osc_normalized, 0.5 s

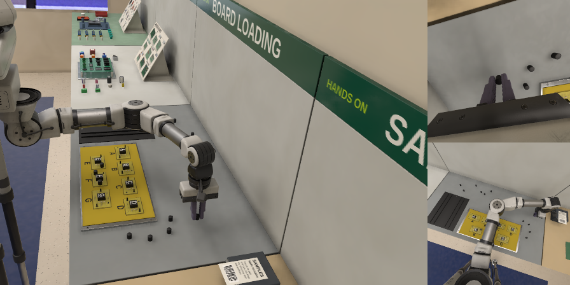R 739 -321 922, 2 0 -100, -100 2 -2, 13. Base. Camera 410 -1251 1729, 32 82 -48, 95 -32 9

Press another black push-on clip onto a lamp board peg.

[-0.568, 0.444, 0.026, 0.000, 0.000, 0.000, 1.00, 0.000, 0.000, 0.000]
